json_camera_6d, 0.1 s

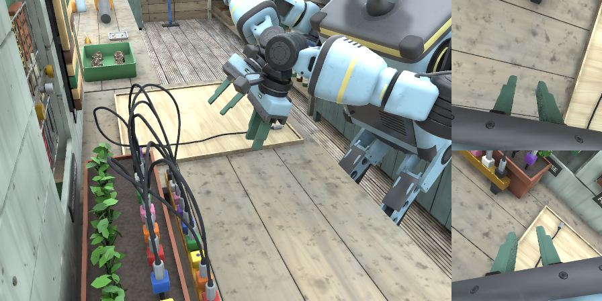R -18 -113 998, -68 73 -5, -73 -68 6, 30. L 64 -25 895, -27 82 50, -30 -57 77, 30. Base. Camera 577, 0 -86 -52
{"right": {"position": [-0.018, -0.113, 0.998], "rotation": [-0.013, -0.076, -0.997, -0.730, -0.681, 0.061], "gripper": 0.030}, "left": {"position": [0.064, -0.025, 0.895], "rotation": [-0.916, -0.061, -0.397, -0.295, -0.569, 0.767], "gripper": 0.030}, "base": [0.000, 0.000, 0.000]}

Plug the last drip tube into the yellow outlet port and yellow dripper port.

{"right": {"position": [-0.019, -0.113, 0.999], "rotation": [-0.014, -0.077, -0.997, -0.730, -0.681, 0.063], "gripper": 0.030}, "left": {"position": [0.063, -0.025, 0.896], "rotation": [-0.916, -0.061, -0.397, -0.295, -0.568, 0.768], "gripper": 0.030}, "base": [-0.006, -0.012, -0.046]}
